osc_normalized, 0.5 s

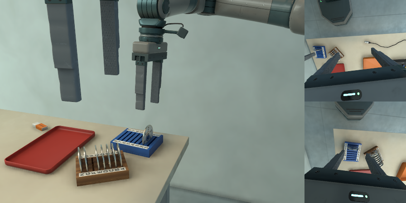R 568 -96 146, 3 12 -99, 17 98 13, 85. L 551 265 311, 0 0 -100, 0 100 0, 128. Camera 360 653 426, 24 -91 -34, -97 -25 0

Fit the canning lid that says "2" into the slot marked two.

done
